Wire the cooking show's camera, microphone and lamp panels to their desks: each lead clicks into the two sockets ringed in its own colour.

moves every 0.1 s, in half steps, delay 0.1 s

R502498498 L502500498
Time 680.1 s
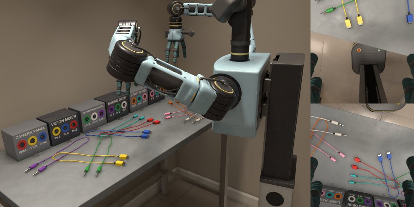C520 R524569603500600500457500410112t519434631i519566631m481566631r481434631e600525611 L476583529500600500543500590112t519566631i519434631m481434631r481566631e481542454

hold
hold
L502498498
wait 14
R502498498t500501500i500499500m500499500r500501500 L502498498t500499500i500501500m500501500r500499500
R502488498t500512500i500488500m500488500r500512500 L502488498t500488500i500512500m500512500r500488500
R502478498 L502478498
R502478496t500511500i500489500m500489500r500511500 L502478498t500489500i500511500m500511500r500489500
Rt500510499i500490499m500490499r500510499 Lt500489499i500511499m500511499r500489499
Rt500511498i500490499m500490499r500510499 Lt500489498i500511500m500511500r500489500
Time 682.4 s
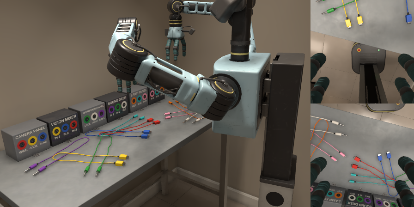C520 R524566603500600500457500410091t519447631i519554632m481554632r481446632e599525610 L476580529500600500543500590092t519554631i519446631m481446631r481554631e482541454

R502498498t500511494i500489496m500489496r500511496 Lt500488494i500511496m500511496r500489496
Rt500514486i500488489m500488489r500512489 Lt500485485i500512488m500512488r500488488
Rt500516483i500483483m500483483r500517483 Lt500484483i500515484m500515484r500485484
Rt500513486i500485484m500485484r500515484 Lt500487486i500515484m500515484r500485484
Rt500510490i500488487m500488487r500512487 Lt500491490i500512487m500512487r500488487
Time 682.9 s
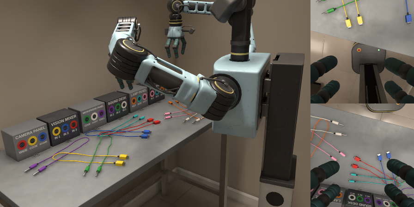C520 R524566603500600500457500410050t519468617i519535620m481535620r481465620e599525610 L476580529500600500543500590051t519531616i519464620m481464620r481536620e482541454

R503498496t500508494i500492491m500492491r500508491 L503498496t500492495i500509491m500509491r500491491
Rt500507497i500492495m500492495r500508495 Lt500493497i500508495m500508495r500492495
Rt500503499i500496498m500496498r500504498 Lt500497499i500504497m500504497r500496497
Rt500503500i500497499m500497499r500503499 L502500496t500498500i500503499m500503499r500497499
Rt500501500i500498499m500498499r500502499 Lt500499500i500502499m500502499r500498499
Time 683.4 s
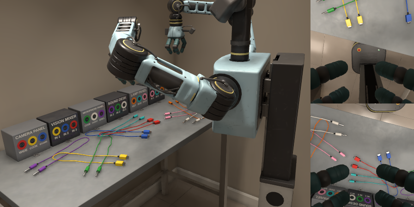C520 R524566603500600500457500410027t519479609i519522609m481522609r481478609e600525610 L477580529500600500543500590028t519521609i519477609m481477609r481523609e482541454

Rt500504498i500494497m500494497r500506497 Lt500496498i500506497m500506497r500494497
Rt500502499i500497499m500497499r500503499 Lt500498499i500503499m500503499r500497499
R502494498t500501500i500500501m500500501r500500501 L502494498t500499500i500500501m500500501r500500501
R502484498t500499501i500501501m500501501r500499501e498486500 L502484498t500501501i500499501m500499501r500501501e500486502
R502468498e498470500 L502468498e500468500
R502450498e498452500 L502450498e500452502
